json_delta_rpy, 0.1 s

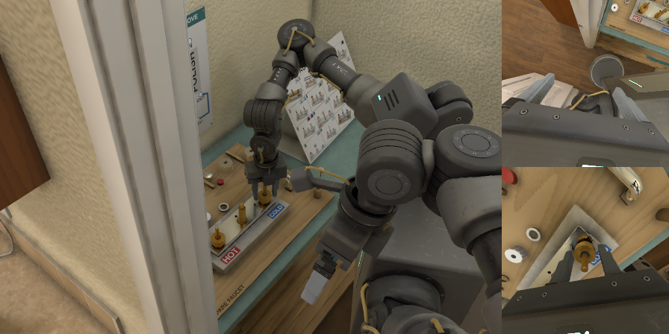R 390 -303 88, 0 0 -100, -89 -45 0, 46. L 196 244 554, 21 2 -98, -36 -93 -10, 110. Base. Camera 217 658 1129, 16 -70 -69, -98 -21 0

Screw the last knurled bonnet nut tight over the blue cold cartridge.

{}
